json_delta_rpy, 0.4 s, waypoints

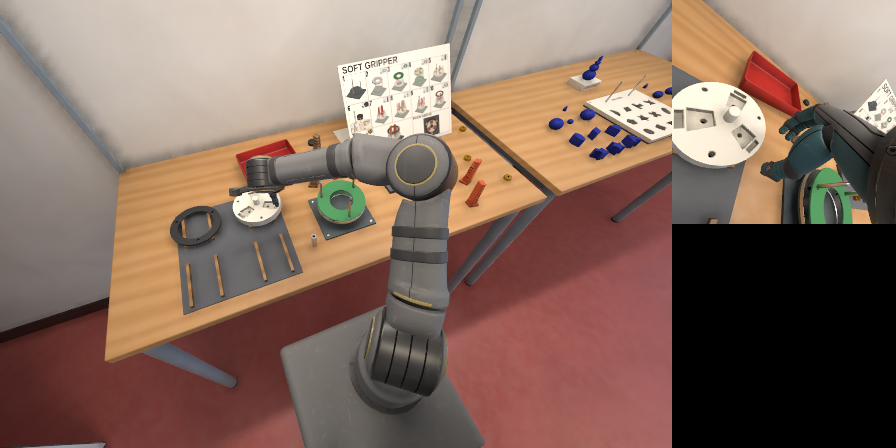R 555 81 89, 4 -1 -100, 93 -37 4, 47, tips 13 10 105, 18 69 105, 3 69 106. Base. Camera 8 131 663, 55 -23 -80, -38 -93 0

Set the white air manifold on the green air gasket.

{"arm": {"position": {"x": 45.4, "y": 64.7, "z": -0.4}, "rotation": {"roll": 0.6, "pitch": 2.5, "yaw": -8.3}, "thumb": {"thumb_x": -0.3, "thumb_y": 0.6, "thumb_z": -0.1}, "index": {"index_x": 0.0, "index_y": 0.1, "index_z": 0.0}, "middle": {"middle_x": 0.0, "middle_y": 0.1, "middle_z": 0.0}}, "base": {"forward": 0.0, "left": 0.3, "turn_left": 0.0}}
